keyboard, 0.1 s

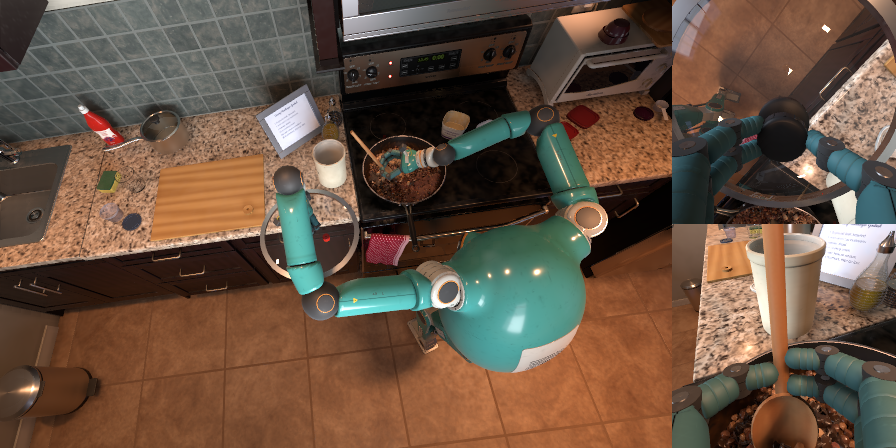R 85 1011 718, -87 46 18, 20 -1 98, 5, tips 0 -13 129, 12 9 131, -12 9 130. L -165 881 431, 1 100 0, -69 1 73, 33, tips 0 26 145, 12 -24 146, -12 -24 146. Base. Camera 1124, -7 90 43, 100 8 0

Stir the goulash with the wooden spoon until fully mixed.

R> a19 r7 s4 q1 x5 L> x15
